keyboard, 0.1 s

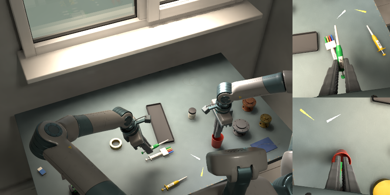R 322 1394 1123, -1 100 0, -26 0 97, 6. L 15 1375 1025, 41 90 11, 25 0 -97, 13. Camera 2231, 0 72 70, 100 0 0

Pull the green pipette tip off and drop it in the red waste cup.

R> f1 x6 L> x13
